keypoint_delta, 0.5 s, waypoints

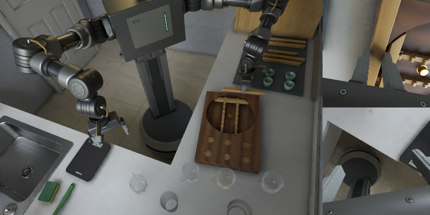R -313 713 435, 0 100 0, -94 0 -35, 110. L 310 914 791, 0 100 0, -28 0 -96, 20. Base. Camera 1010, -12 78 61, 99 16 0

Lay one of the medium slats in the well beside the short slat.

R500500500 L430523446501500502496500494 B500500500
